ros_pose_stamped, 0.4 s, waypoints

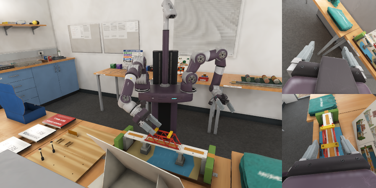R 613 -55 170, 29 78 -56, 94 -35 0, 71. L 221 444 107, 89 22 -41, 38 -86 36, 94. Base. Camera 1389 -23 651, -93 -12 -35, -12 99 -3
right_pose: {position: {x: 0.6127, y: -0.0548, z: 0.1698}, orientation: {x: -0.725, y: -0.504, z: -0.385, w: 0.268}}
right_gripper: {position: 0.0714}
left_pose: {position: {x: 0.2214, y: 0.4436, z: 0.1074}, orientation: {x: 0.796, y: 0.265, z: 0.542, w: 0.043}}
left_gripper: {position: 0.0940}
base: {forward: 0.0000, left: 0.0000, turn_left: 0.000}

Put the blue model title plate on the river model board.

right_pose: {position: {x: 0.6113, y: -0.0587, z: 0.1842}, orientation: {x: -0.725, y: -0.504, z: -0.386, w: 0.268}}
right_gripper: {position: 0.0834}
left_pose: {position: {x: 0.2215, y: 0.4435, z: 0.1074}, orientation: {x: 0.796, y: 0.265, z: 0.542, w: 0.043}}
